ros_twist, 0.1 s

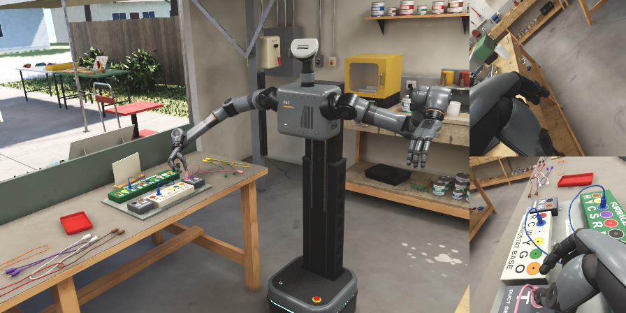R 446 -527 99, 2 73 -69, 97 -19 -17, 9, tips 17 28 124, 25 64 125, 6 43 74, -13 40 67. L 333 635 360, 0 0 -100, -100 0 0, 96, tips 17 13 122, 29 -106 123, 6 -107 125, -18 -107 121. Base. Camera 1761 1093 879, -69 -65 -33, -67 74 -6

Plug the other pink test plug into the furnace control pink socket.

right_twist: {linear: {x: -0.061, y: -0.034, z: 0.163}, angular: {x: -0.16, y: -0.30, z: 0.66}}
right_gripper: {position: 0.009}
right_thumb: {thumb_x: 0.000, thumb_y: 0.000, thumb_z: 0.000}
right_index: {index_x: 0.000, index_y: 0.000, index_z: 0.000}
right_middle: {middle_x: 0.000, middle_y: 0.000, middle_z: 0.000}
right_ring: {ring_x: 0.000, ring_y: 0.000, ring_z: 0.000}
left_twist: {linear: {x: 0.000, y: 0.000, z: 0.000}, angular: {x: 0.00, y: 0.00, z: 0.00}}
left_gripper: {position: 0.096}
left_thumb: {thumb_x: 0.000, thumb_y: 0.000, thumb_z: 0.000}
left_index: {index_x: 0.000, index_y: 0.000, index_z: 0.000}
left_middle: {middle_x: 0.000, middle_y: 0.000, middle_z: 0.000}
left_ring: {ring_x: 0.000, ring_y: 0.000, ring_z: 0.000}
cmd_vel: {linear: {x: 0.000, y: 0.000}, angular: {z: 0.00}}
